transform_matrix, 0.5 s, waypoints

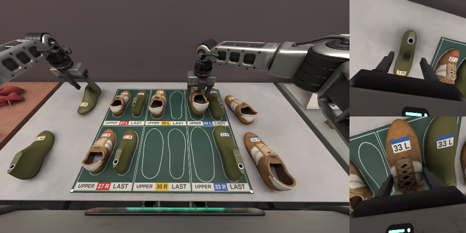R 538 -109 57, 0 0 -100, -1 -100 0, 76. L 579 439 80, 16 0 -99, -1 -100 0, 70. Base. Head 0 53. Camera 115 0 448, 61 0 -80, 0 -100 0
right matrix: 1.000 -0.008 -0.001 0.538 -0.008 -1.000 0.002 -0.109 -0.001 -0.002 -1.000 0.057; gripper: 0.076
left matrix: 0.987 -0.011 0.158 0.579 -0.011 -1.000 -0.004 0.439 0.158 0.002 -0.987 0.080; gripper: 0.070
base: 0.000 0.000 0.000
head: 0.001 0.919

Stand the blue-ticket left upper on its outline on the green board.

right matrix: 1.000 -0.011 0.000 0.538 -0.011 -1.000 0.003 -0.109 0.000 -0.003 -1.000 0.026; gripper: 0.073
left matrix: 0.987 -0.010 0.162 0.578 -0.009 -1.000 -0.003 0.440 0.162 0.002 -0.987 0.024
